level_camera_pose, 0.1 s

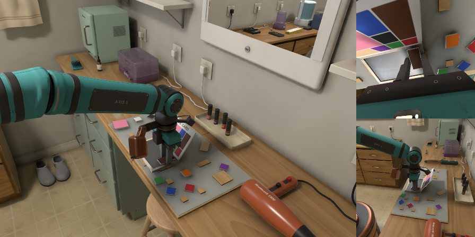R -23 629 747, 0 100 0, 54 0 -84, 28. Base. Camera 663, 2 53 85, 100 -3 0
R494657437500600500554500416028 B500500500

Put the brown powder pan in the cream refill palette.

R494658437500600500554500416024
